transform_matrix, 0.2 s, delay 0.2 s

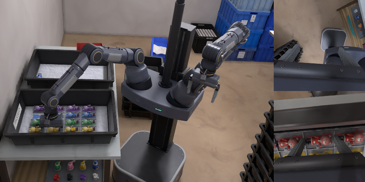R 650 -319 31, 11 8 -99, 60 -80 0, 81. L 301 301 375, 0 0 -100, 0 -100 0, 110. Base. Camera 1458 532 1184, -73 -35 -59, -50 86 9
right matrix: 0.794 0.599 0.105 0.650 0.593 -0.801 0.084 -0.319 0.135 -0.005 -0.991 0.031; gripper: 0.081
left matrix: 1.000 0.000 -0.002 0.301 0.000 -1.000 0.000 0.301 -0.002 0.000 -1.000 0.375; gripper: 0.110
base: 0.000 0.000 0.000

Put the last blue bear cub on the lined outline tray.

right matrix: 0.832 0.544 0.110 0.629 0.539 -0.839 0.076 -0.345 0.134 -0.004 -0.991 0.101
left matrix: 1.000 0.000 -0.001 0.301 0.000 -1.000 0.000 0.301 -0.001 0.000 -1.000 0.375
